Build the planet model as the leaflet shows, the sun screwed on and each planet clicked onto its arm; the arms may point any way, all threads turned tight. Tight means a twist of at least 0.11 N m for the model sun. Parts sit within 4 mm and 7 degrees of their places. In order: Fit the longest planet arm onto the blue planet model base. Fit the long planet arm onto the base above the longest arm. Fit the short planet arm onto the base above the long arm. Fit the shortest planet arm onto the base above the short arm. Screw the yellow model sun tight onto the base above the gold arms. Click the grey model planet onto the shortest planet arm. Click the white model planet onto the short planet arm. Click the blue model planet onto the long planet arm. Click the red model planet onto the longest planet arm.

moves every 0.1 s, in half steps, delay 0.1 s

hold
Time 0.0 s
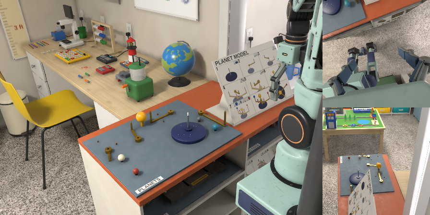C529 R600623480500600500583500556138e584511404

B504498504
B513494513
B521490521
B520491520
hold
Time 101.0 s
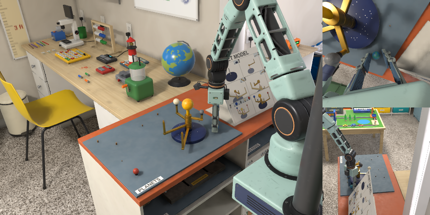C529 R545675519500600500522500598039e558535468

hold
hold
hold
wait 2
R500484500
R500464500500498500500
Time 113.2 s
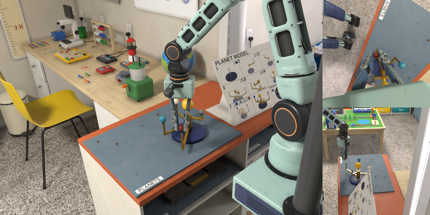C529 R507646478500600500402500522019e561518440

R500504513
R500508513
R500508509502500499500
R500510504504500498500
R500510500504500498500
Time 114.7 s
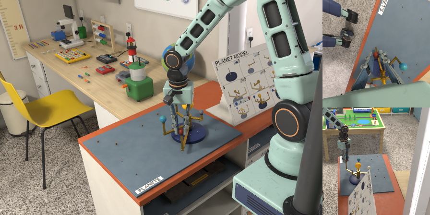C529 R507652479501600505402500522019e558520442

R501522497504500500500
R502524499502500499500
R501522502502500499500
R501520502
hold
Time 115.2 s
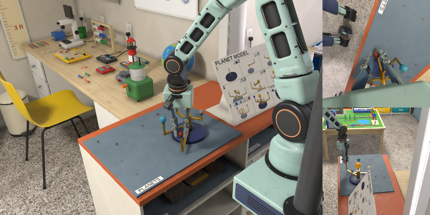C529 R506654479501600509402499521019e556520441

hold
hold
R504498507493500499500
R504484509489500501500
R504486507490500503500
R502490504496500500518
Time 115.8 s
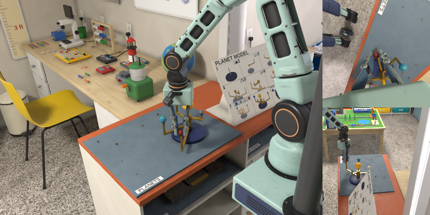C529 R507652480501600504402500521019e558520442

hold
hold
hold
hold
hold
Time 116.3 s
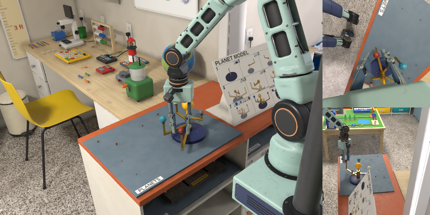C529 R507651480501600502402500521037e559520443

R502484499
R502466499498500501500
R502444499
R502426499
R505420493
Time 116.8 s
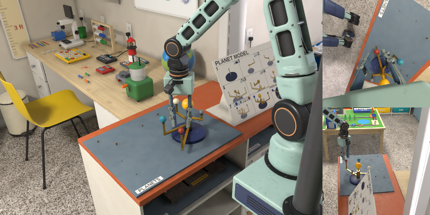C529 R507641480500600502402500521037e562518439

R511424486497500499500
R512438483
R512456483
R509474487
R507486492
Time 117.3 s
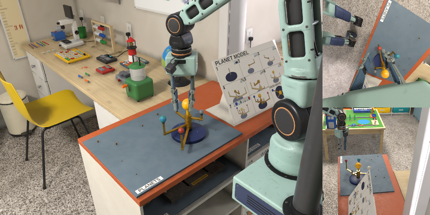C529 R510624476500600501402500521037e568513426

hold
hold
R500500500498500501500
R500500500
hold
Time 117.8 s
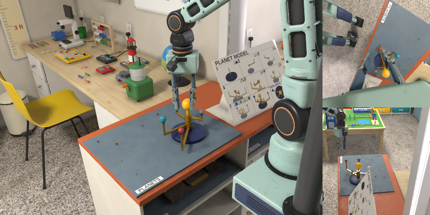C529 R510623475500600500402500521037e569513424

hold
hold
hold
hold
hold
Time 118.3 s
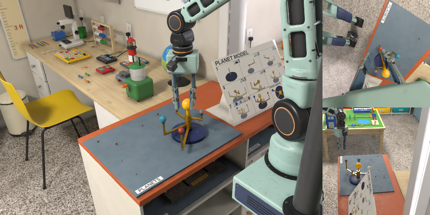C529 R510623475500600500402500521037e569513424

hold
hold
hold
hold
hold
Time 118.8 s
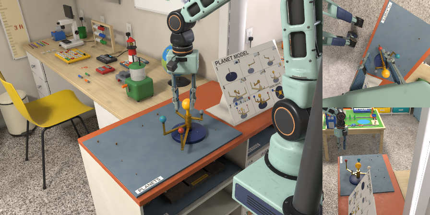C529 R510623475500600500402500521037e569513424

done
